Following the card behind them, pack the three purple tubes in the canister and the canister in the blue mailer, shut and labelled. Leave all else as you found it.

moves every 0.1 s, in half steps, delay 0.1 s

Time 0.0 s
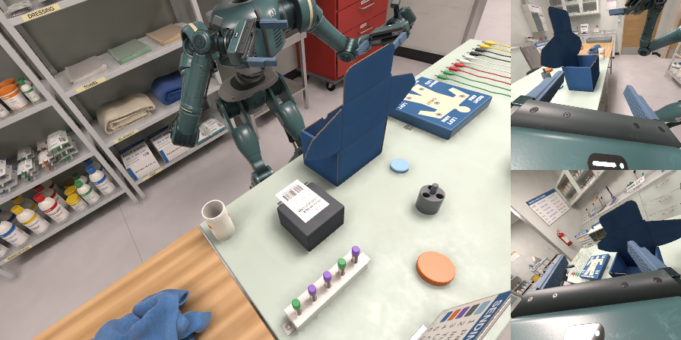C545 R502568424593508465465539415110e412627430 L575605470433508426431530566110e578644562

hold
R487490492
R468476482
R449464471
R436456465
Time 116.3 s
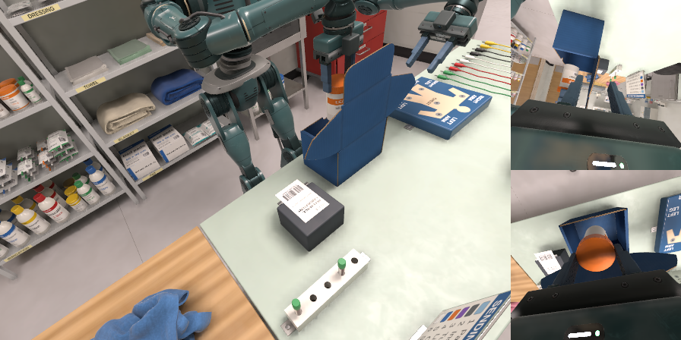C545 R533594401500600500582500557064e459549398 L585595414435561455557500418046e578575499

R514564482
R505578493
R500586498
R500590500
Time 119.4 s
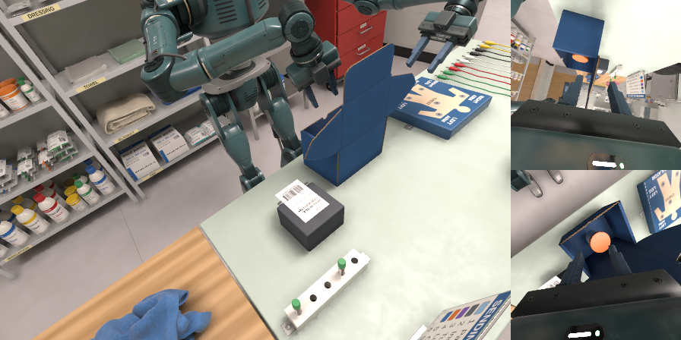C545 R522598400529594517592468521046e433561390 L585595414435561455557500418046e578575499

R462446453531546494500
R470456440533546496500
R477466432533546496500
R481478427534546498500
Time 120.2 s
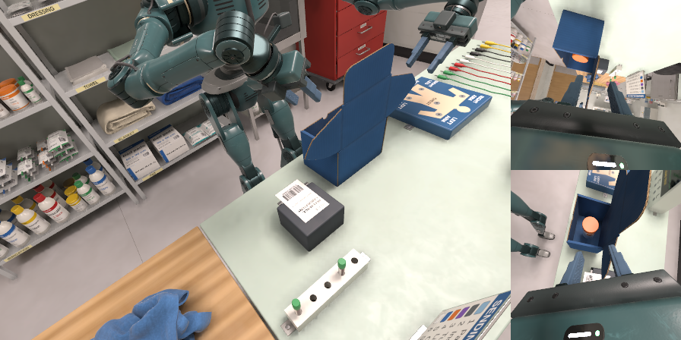C545 R508583372553578533575474439046e416560389 L585595414435561455557500418046e578575499

R478546433542534503500
R483554447536526503500
R490552464528518502500
R494532483514510502500
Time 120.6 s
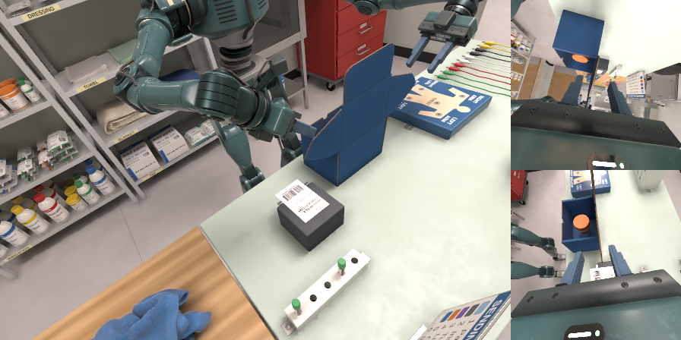C545 R505591360560569540560494420046e418563389 L585595414435562455557500418046e578575499

R499510496504502501500
hold
hold
R516512500504496502500 L481522491498498498496
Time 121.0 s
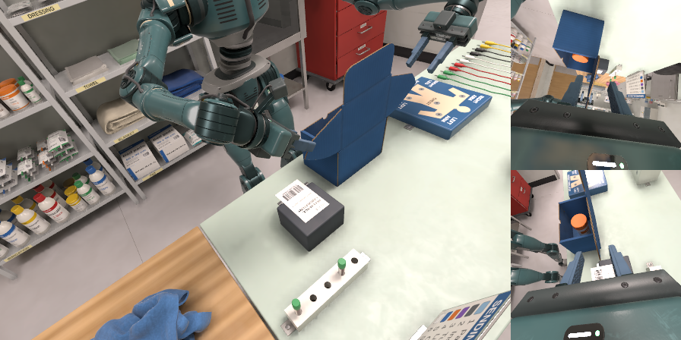C545 R504595358561567543557500418046e420565390 L585595414435561455557500418046e578575499

R532524502505494505482 L462544481498494498482
R541534513505494505500 L455550474498496500500
R538536521 L461540475
R531536524 L474522483
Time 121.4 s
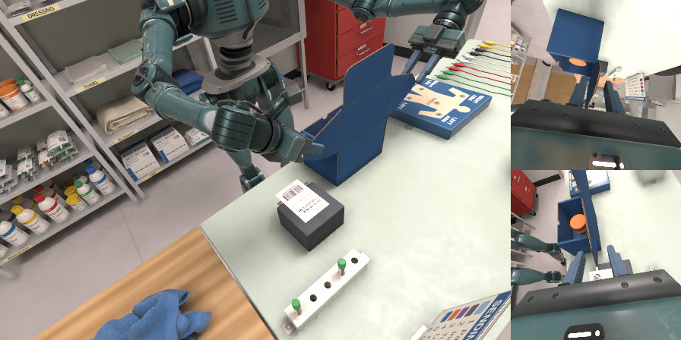C545 R511600360558567547560505420032e430566390 L578603410437561453559499419028e575582500

R526528519
R515518512
R505506505
hold
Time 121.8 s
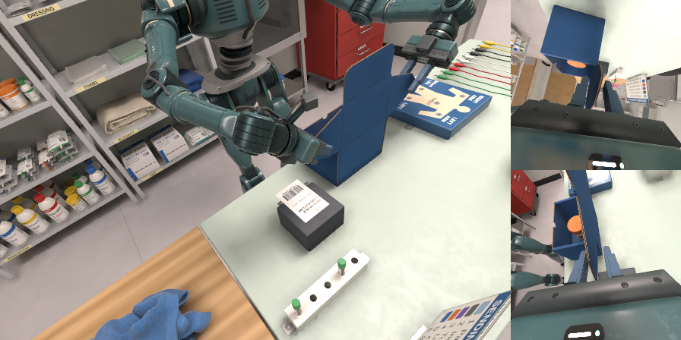C545 R515605363558567547560504420028e431568391 L576605408437561453559499419028e574583499

R500498500500500500478 L500500500500500500472
R500500500
hold
hold
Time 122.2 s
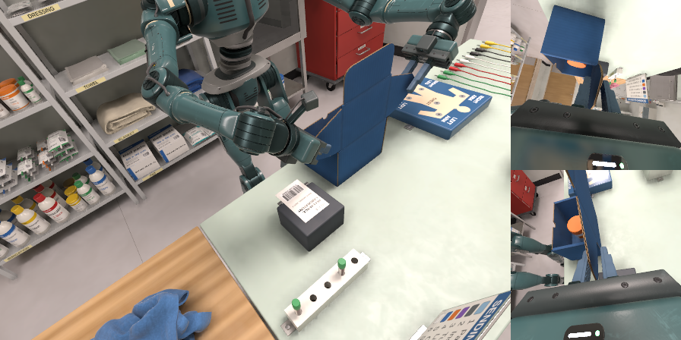C545 R515605363558567547560504420014e431568391 L576605408437561453559499419016e574583499

hold
hold
hold
hold
R495500505496510498500 L498500504502492500500
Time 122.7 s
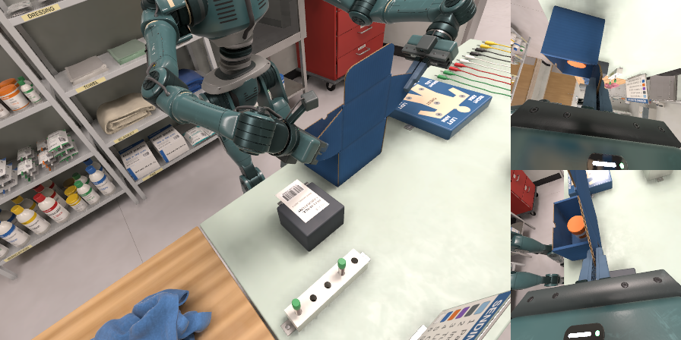C545 R515605363558567547560504420004e431568391 L576605408437561453559499419002e575583499

R490500513493520495500 L495500505502484500500
R488500519494530497500 L491500511502474500500
R489500521498536500500 L488502515502466500500
R491500523500538500500 L484502516502462500500
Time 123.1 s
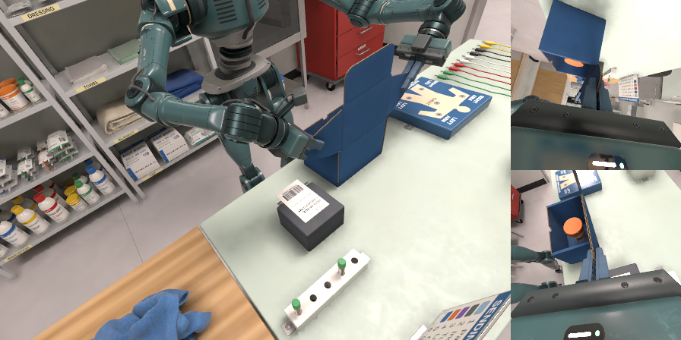C545 R513605366566567534546500411003e419572392 L574605410444561444570500429002e575586505

R491500523502538500500 L482502516502462500500
R493500521500538500500 L482502514502462500500
R495500522500540500500 L480502512502462500500
R497500524500540500500 L481502510504460501500
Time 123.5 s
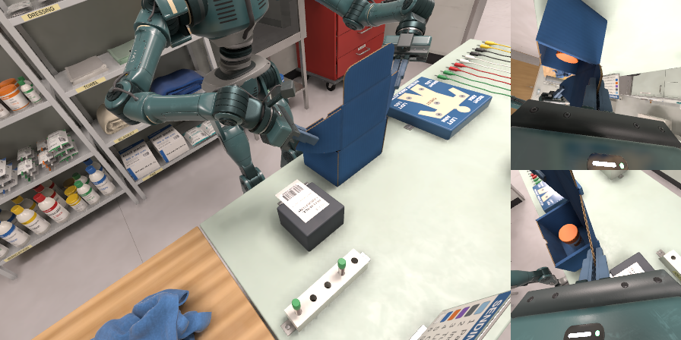C545 R511605371573568513519499402003e404572393 L570605413462561430588499452002e574593519

R499500524502538498500 L479502507504462501500
R501500524502538498500 L477502507504462501500
R503502523500540500500 L475504505504462501500
R505502523500540500500 L475504503504462501500
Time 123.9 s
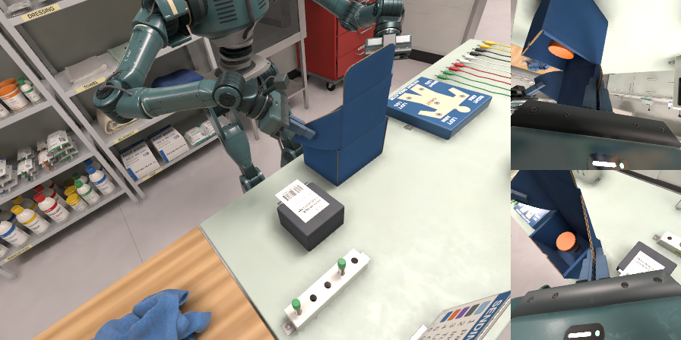C545 R511605376574567492490500401003e397571395 L566605415484561422598500480002e572597527

R507502523502538500500 L476504501504464501500
R509502521502540500500 L476504499504464501500
R510502519500540500500 L474504497504464501500
R512502518500540500500 L474504495504464501500
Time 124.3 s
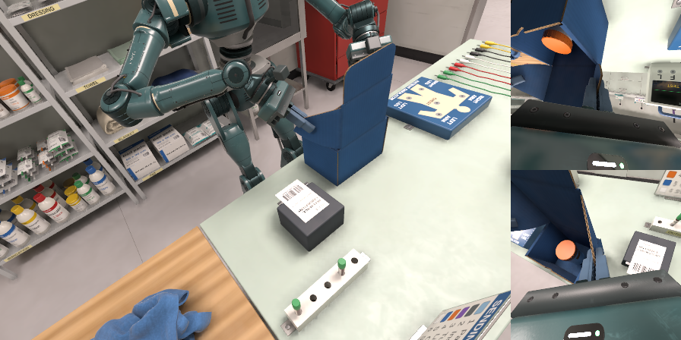C545 R512605381569567471461500408003e399575396 L561605415508561421600500509002e567602527

R512502516500536500540 L475504493504464501500
R509502509500524502540 L475504491504464501500
R504502502500510502540 L475504491502464500500
L475502489502464500500
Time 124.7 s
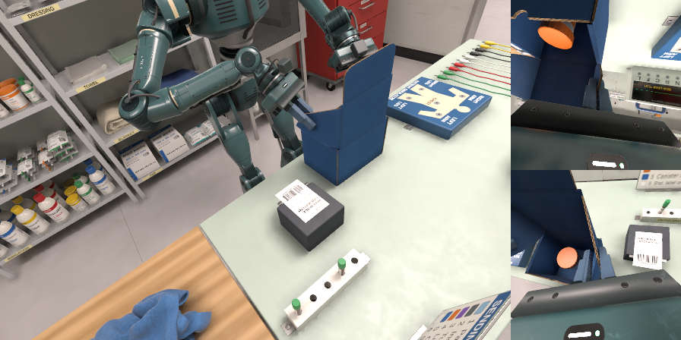C545 R514605384561567457442499418024e408581397 L556605414532560427591500541002e555610516

L475502489504464501500
R506502503 L477502487504464501500
R509500507 L482502486502466500500
R512500518502496500500 L487502490502478500500
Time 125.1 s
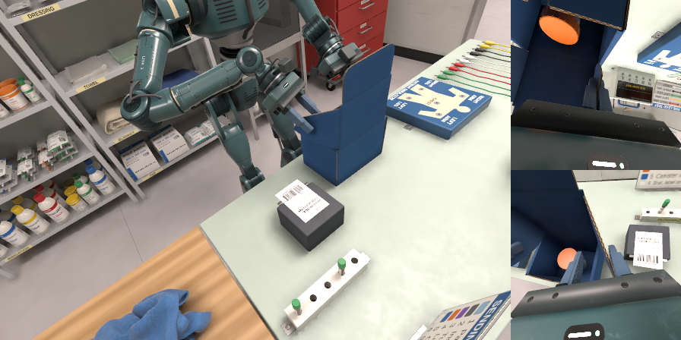C545 R515605384560567457442499418046e409581397 L552605411551561439577501564002e544612504

R516500528500490500500
R520500535500482500500
R522500535500476500500
R522500529500472498500
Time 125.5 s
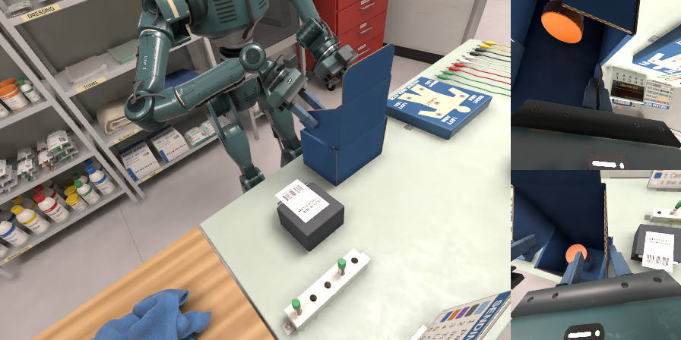C545 R518605390564567463450500413046e410582397 L551605411553561441574501567002e543612503

R521500525500474498500 L498504500500500498500
R508506519500484500500 L498512504491500491500
R496512516 L495520509480502483500
R490518515500498500500e490500503 L492526515473504478500
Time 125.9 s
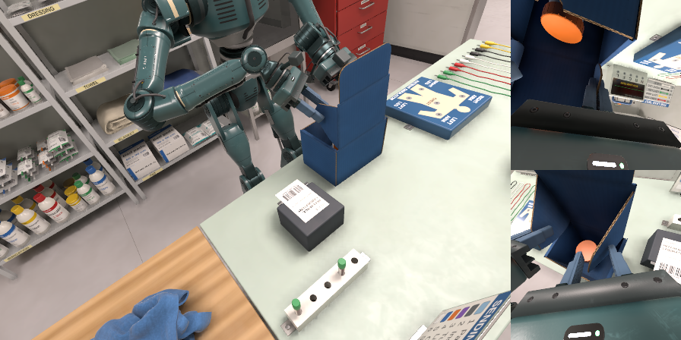C545 R521606395569567473464500407046e411581396 L551606411556555438574501567002e543613505

R490518513 L492528515473506478500
R493520511 L498528514475512477500
R488516513500500500516 L502526514477518475500
R472490515 L501518510488514482500
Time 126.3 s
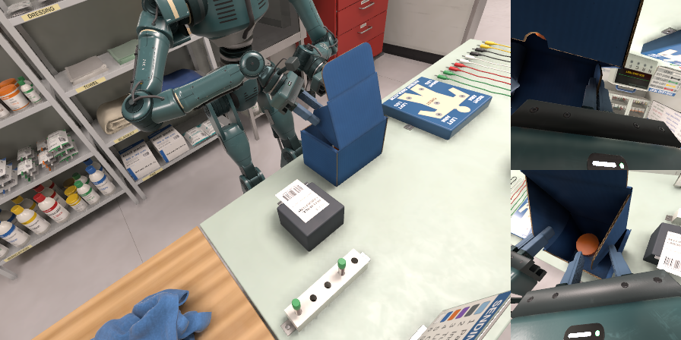C545 R519610398569567473464500407047e408582397 L550611414559530425578503562002e544616520

R458462515500498500500
R455444508500490500500
R462442501498482502500
R479446489496474501500
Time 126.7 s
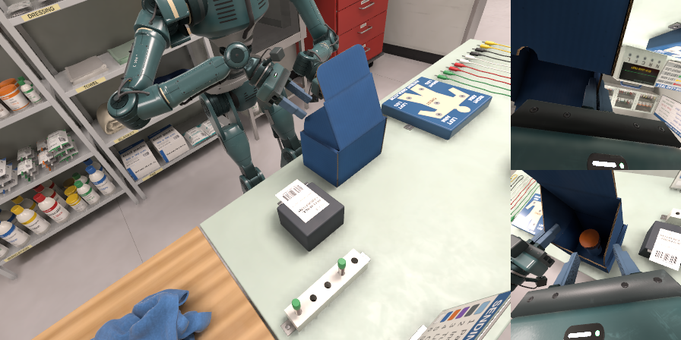C545 R511602400571567476468499405062e401578397 L550613415557524421581500559002e547616526

R493454479494466501500
R502458472494464501500
R504460472494464501500
R505460474494464501500
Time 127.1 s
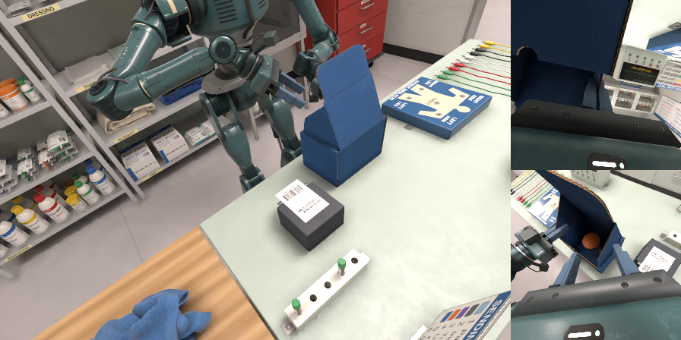C545 R509592396574567491492495400062e395568395 L550613415557524421581500559002e547616526

R504460472494462501500
R503460474494462501500
R503462474494464501500
R503462474494464501500
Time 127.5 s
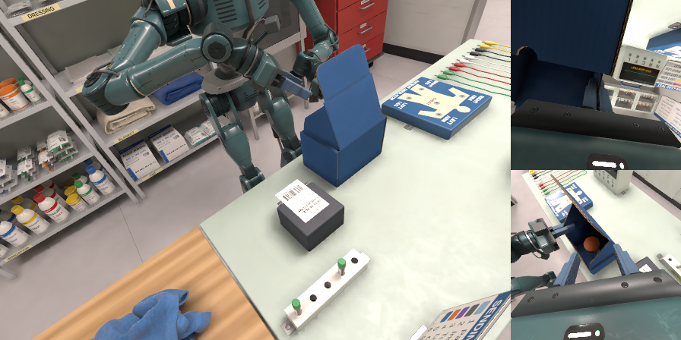C545 R510582389573568510522490403062e398563392 L550613415557524421581500559002e547616526

R507462475494462501500
R518460472494464501500
R532464470494470501500
R558474473496480501500
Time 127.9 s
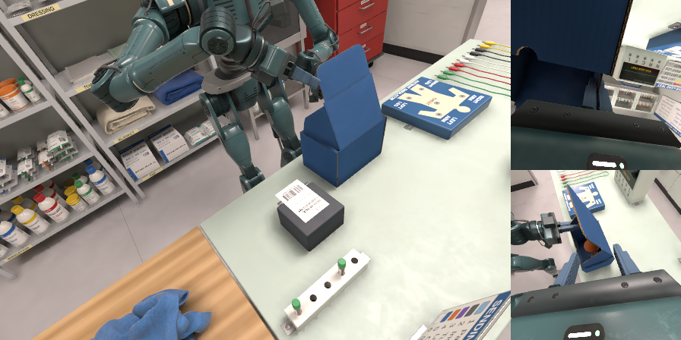C545 R513575384569569524544487411062e405561390 L550613415557524421581500559002e547616526

R579486482498490502500
R585502501
R576514518
R553520529500500498500
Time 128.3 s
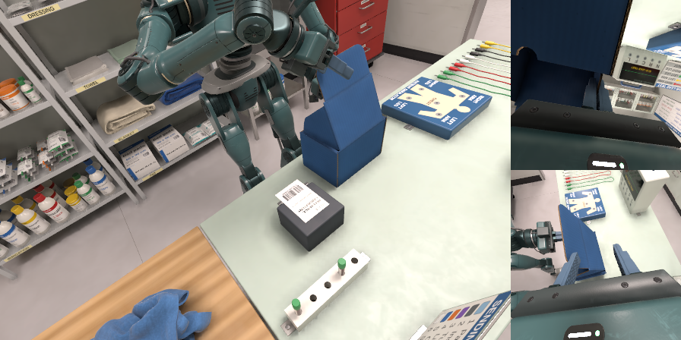C545 R531573383566570529551487415062e426558389 L550613415557524421581500558002e547616526

R526520534
R499524540502500500500e486508500
R482530544504502502500
R475546541507500505500
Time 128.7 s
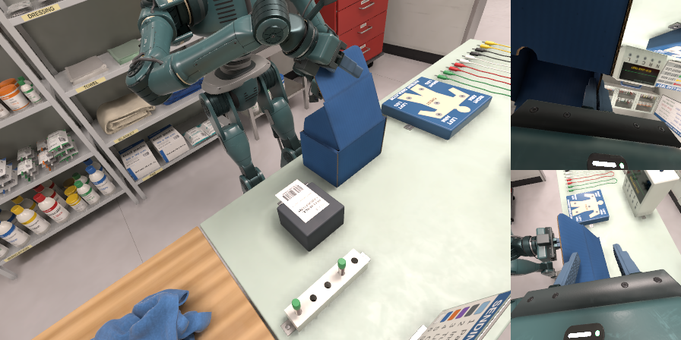C545 R533577390566569529551487415061e427560389 L550613415557524421581501558002e547616526

R477566535511500509500
R487578521513500510500
R497578508513498510500
R507572491509498507500
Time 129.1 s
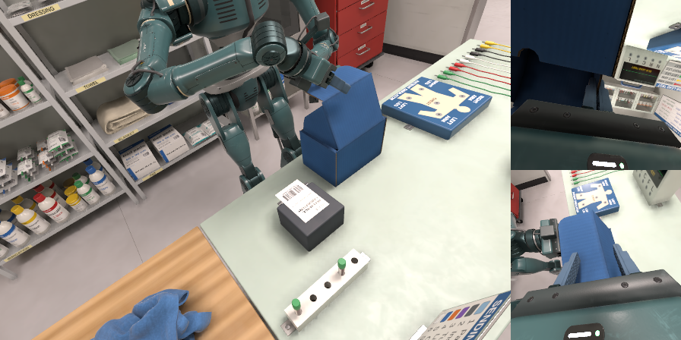C545 R529590396563570534551497414061e422565390 L550613415556523421581501558002e547616527

R515560478505500507491
R510536485
R502516498
hold
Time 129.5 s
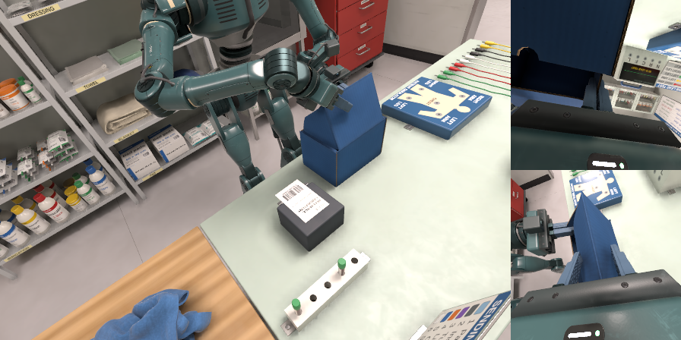C545 R531600394560571538552502414053e426570391 L550613415556524421581501558002e547616526

hold
R500502498
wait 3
L502502500502500500516
hold
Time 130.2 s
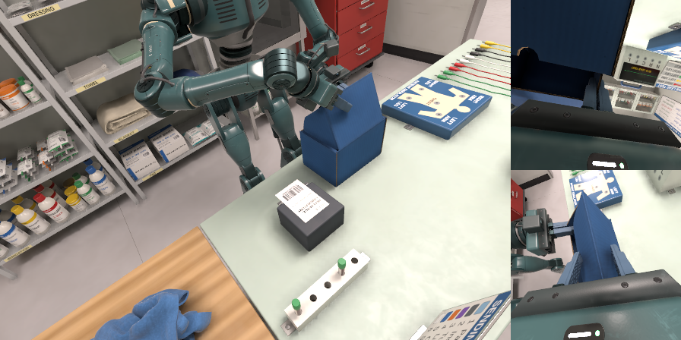C545 R531600394560571537551502414053e426570391 L550613415556524421581501558002e547616526

hold
hold
hold
hold
L491496511
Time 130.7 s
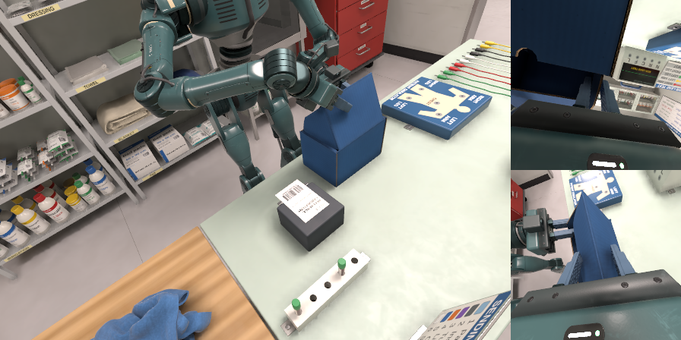C545 R531600394560571537551502414053e426570391 L550613415556525421581500558018e547616526

L473488535
L471486549
L486488547
R498504502496500498500 L515492542e519490539
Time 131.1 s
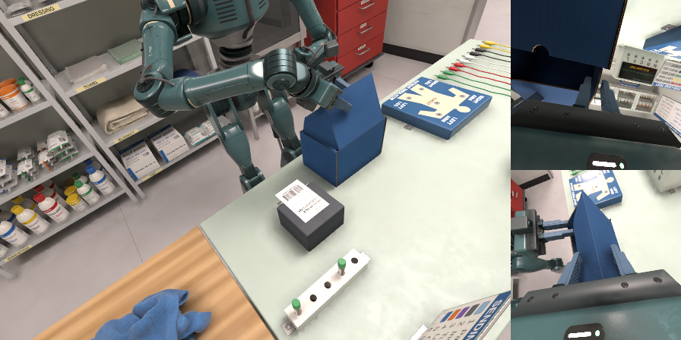C545 R531600394560571537551502414053e426570391 L546611422556525421581500558018e545616531

R495508505491500493500 L549496539e540478546
R493514511483500488500 L566500537e550468551
R490520515478500485497 L568502535500498500500e546466550
R488524517474500483509 L549500525e532474536
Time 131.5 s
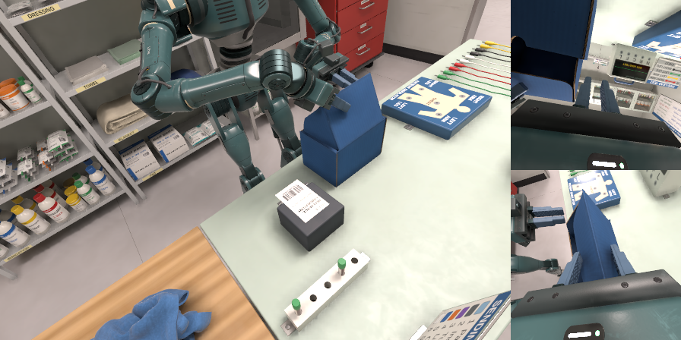C545 R530601395565570531551491414053e420572392 L555610431556525421581500558018e555610543

R486528518472500480500 L523500511
R485532520470500480500
R488532517470500480500
R488532515470500480500
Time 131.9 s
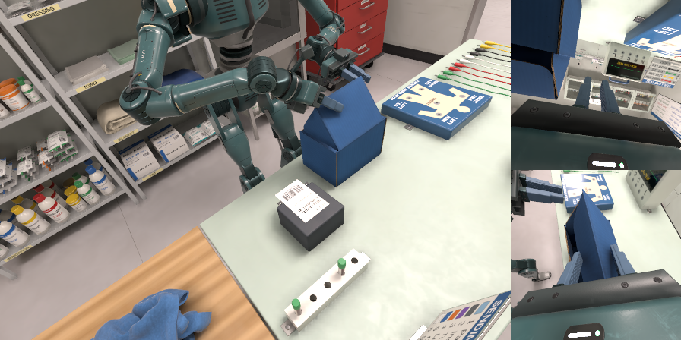C545 R527606399574565518548468418053e412575393 L560610434557524421581500559018e557609545

R490534513470500480500
R492530513481500488503
R496522516502498500500
R500516516517500512505
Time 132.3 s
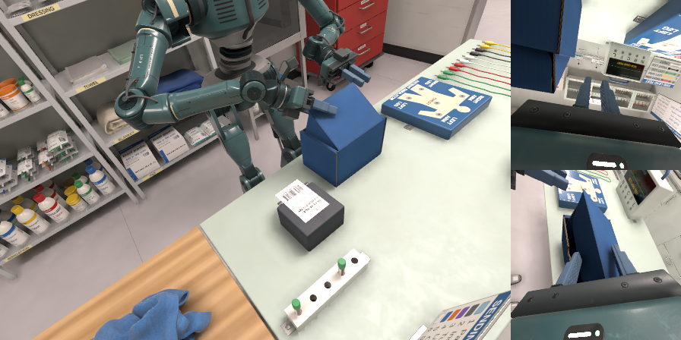C545 R525612402582556506542447427057e405580397 L560610434557524421581500559018e556609545

R498514516526500519500
R494512513531500524504
R492512515533498524500
R494512511531498524500
